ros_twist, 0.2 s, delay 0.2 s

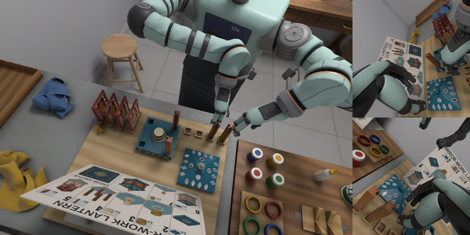R 432 128 991, -1 -1 -100, 97 26 -1, 30, tips 13 18 105, 18 61 105, 3 61 105. L 493 215 1091, 1 -1 -100, -73 69 -1, 39, tips 12 -14 105, 18 -65 106, 3 -65 106. Base. Camera 807 140 1543, -46 -20 -87, -50 86 7

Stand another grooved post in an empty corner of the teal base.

right_twist: {linear: {x: 0.000, y: 0.008, z: -0.018}, angular: {x: 0.00, y: 0.00, z: 0.00}}
right_gripper: {position: 0.029}
right_thumb: {thumb_x: 0.000, thumb_y: 0.000, thumb_z: 0.000}
right_index: {index_x: 0.000, index_y: 0.000, index_z: 0.000}
right_middle: {middle_x: 0.000, middle_y: 0.000, middle_z: 0.000}
left_twist: {linear: {x: -0.005, y: 0.010, z: 0.010}, angular: {x: 0.00, y: 0.00, z: 0.05}}
left_gripper: {position: 0.039}
left_thumb: {thumb_x: 0.000, thumb_y: 0.000, thumb_z: 0.000}
left_index: {index_x: 0.000, index_y: 0.000, index_z: 0.000}
left_middle: {middle_x: 0.000, middle_y: 0.000, middle_z: 0.000}
cmd_vel: {linear: {x: 0.000, y: 0.000}, angular: {z: 0.00}}
